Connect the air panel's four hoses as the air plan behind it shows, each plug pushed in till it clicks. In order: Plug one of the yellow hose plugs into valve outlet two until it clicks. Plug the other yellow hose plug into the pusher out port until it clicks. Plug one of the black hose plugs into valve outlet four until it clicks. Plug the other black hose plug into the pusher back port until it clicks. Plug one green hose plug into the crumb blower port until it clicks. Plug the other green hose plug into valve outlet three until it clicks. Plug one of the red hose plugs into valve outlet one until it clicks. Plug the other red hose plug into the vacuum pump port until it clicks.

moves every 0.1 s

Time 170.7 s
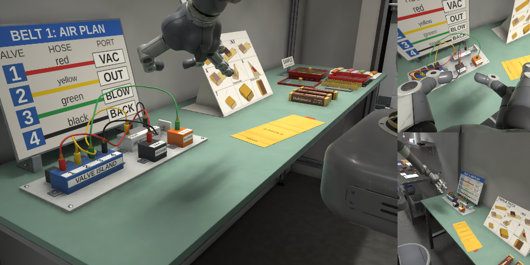C519 R486535458467565568590500544044t500465658i530625657m500533660r470625657e571419381

hold
R501500500
hold
hold
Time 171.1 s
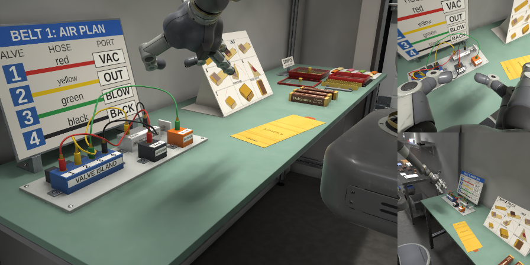C519 R486534458467565568590500543044t500465658i530625657m500533660r470625657e572419380

hold
hold
hold
hold
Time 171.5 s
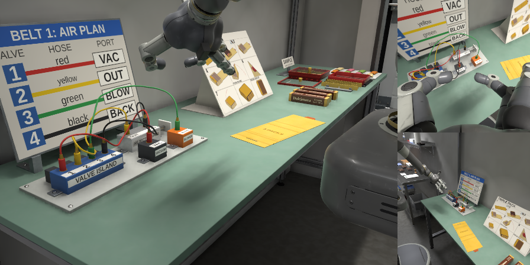C519 R486534458467565568590500543044t500465658i530625657m500533660r470625657e572419380

done
